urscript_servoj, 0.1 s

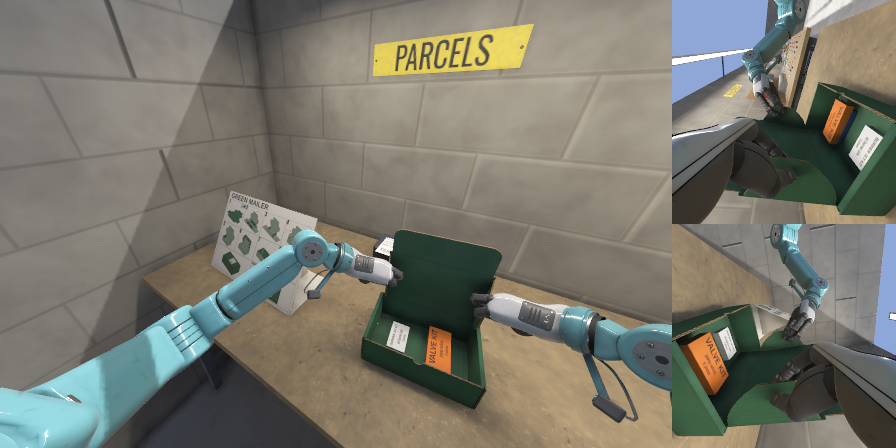R joints 47 31 -29 102 70 -55 -65, 597 -109 175, 66 22 -72, -1 96 28, 0, tips 17 40 122, 25 51 124, 5 53 125. L joints 52 33 -35 99 73 -54 -62, 597 99 172, 61 -23 -76, 1 96 -28, 0, tips 14 -41 122, 17 -53 124, 4 -54 124. Torso joints 258. Base. Head 25 28. Camera 170 38 560, 80 37 -48, 42 -91 0
servoj([0.8254, 0.5444, -0.5062, 1.7812, 1.2206, -0.9674, -1.1343]) # right
rq_move(255) # right
set_thumb([0.017, 0.040, 0.122]) # right
set_index([0.025, 0.051, 0.124]) # right
set_middle([0.005, 0.053, 0.125]) # right
servoj([0.9102, 0.5741, -0.6126, 1.7357, 1.2818, -0.9428, -1.0892]) # left
rq_move(255) # left
set_thumb([0.014, -0.041, 0.122]) # left
set_index([0.017, -0.053, 0.124]) # left
set_middle([0.004, -0.054, 0.124]) # left
set_torso([0.258])
set_base([0.000, 0.000, 0.0000])
set_head([0.4329, 0.4971])

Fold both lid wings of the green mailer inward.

servoj([0.7006, 0.5750, -0.4918, 1.8603, 1.2092, -0.8192, -1.2929]) # right
set_thumb([0.020, 0.062, 0.111]) # right
set_index([0.019, 0.035, 0.116]) # right
set_middle([0.005, 0.047, 0.122]) # right
servoj([0.8304, 0.6020, -0.5980, 1.7906, 1.2957, -0.8647, -1.1965]) # left
rq_move(254) # left
set_thumb([0.018, -0.061, 0.112]) # left
set_index([0.020, -0.037, 0.117]) # left
set_middle([0.004, -0.049, 0.122]) # left
set_head([0.4315, 0.4971])
